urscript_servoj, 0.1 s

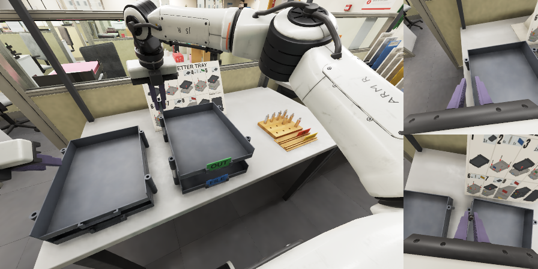R joints 112 7 -104 56 -78 82 46, 634 -51 200, 30 0 -95, 3 -100 0, 14. L joints 123 63 -123 118 -110 61 62, 543 300 124, 58 2 -81, 3 -100 0, 28. Torso joints 259. Base. Head -21 41. Camera 149 -30 456, 70 -27 -66, -36 -93 0
servoj([1.9627, 0.1178, -1.8109, 0.9690, -1.3656, 1.4272, 0.7973]) # right
rq_move(226) # right
servoj([2.1454, 1.1018, -2.1451, 2.0643, -1.9281, 1.0629, 1.0884]) # left
rq_move(200) # left
set_torso([0.259])
set_base([0.000, 0.000, 0.0000])
set_head([-0.3683, 0.7162])

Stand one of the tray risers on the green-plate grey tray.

servoj([1.9440, 0.1103, -1.8175, 0.9766, -1.3794, 1.4007, 0.8129]) # right
rq_move(255) # right
servoj([2.1453, 1.1028, -2.1449, 2.0645, -1.9276, 1.0618, 1.0873]) # left
set_base([0.000, 0.000, 0.0003])
set_head([-0.3703, 0.7170])
